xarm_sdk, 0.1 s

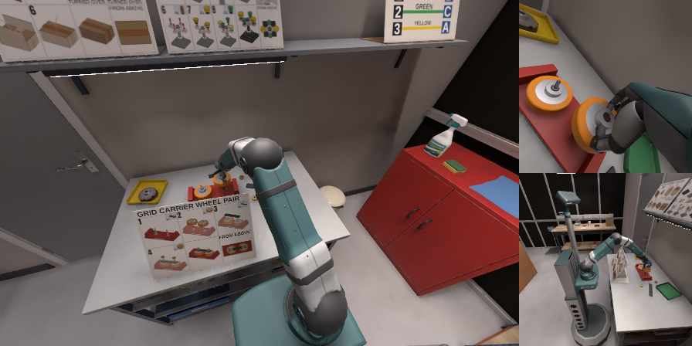R 711 162 121, 3 1 -100, 97 22 4, 18, tips 18 23 107, 17 68 108, 6 44 62. Base. Camera 19 150 792, 69 -20 -69, -28 -96 0
arm.set_servo_cartesian([711.0, 162.5, 121.4, 178.0, 0.0, 102.7])
arm.set_gripper_position(159)
arm.move_thumb(17.6, 23.4, 107.0)
arm.move_index(17.4, 68.3, 108.2)
arm.move_middle(6.5, 44.5, 62.5)
base.move(0.0, 0.0, 0.0)

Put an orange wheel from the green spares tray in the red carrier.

arm.set_servo_cartesian([710.6, 162.8, 120.3, 178.0, 0.0, 102.8])
arm.set_gripper_position(25)
arm.move_thumb(17.9, 37.0, 101.6)
arm.move_index(19.9, 53.2, 101.1)
arm.move_middle(6.5, 44.5, 62.4)
base.move(0.1, 0.0, 0.0)
